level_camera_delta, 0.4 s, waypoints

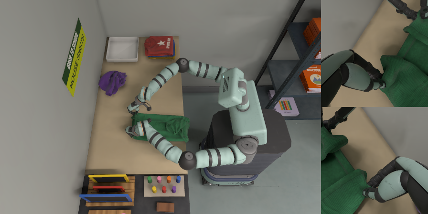R -186 1287 729, 2 100 0, -98 2 -20, 2, tips 14 27 105, 16 42 105, 7 41 106. L -189 1290 583, 2 100 0, 95 -2 -32, 1, tips 14 -30 106, 19 -43 106, 6 -42 106. Base. Camera 2129, -1 86 52, 100 1 0

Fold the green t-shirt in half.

R525477499500500498498t501523491i501486494m498491495 L524476498500500498499t502473489i497515493m498509495 B500500500
